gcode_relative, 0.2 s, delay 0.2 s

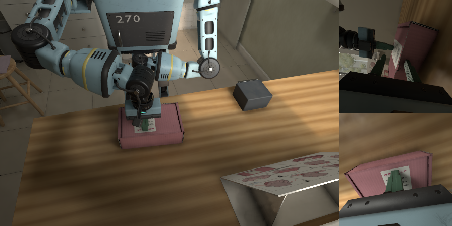R 509 -19 88, 2 0 -100, 1 -100 0, 0. L 385 -21 86, 99 0 -15, -15 0 -99, 50. Base. Camera 944 -11 683, -63 11 -77, 13 99 3

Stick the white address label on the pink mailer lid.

T1 G91 G1 X-22.9 Y-0.3 Z-0.9
T2 G91 G1 X0.0 Y0.0 Z0.0 A0.0 B0.0 C0.0 S50.2
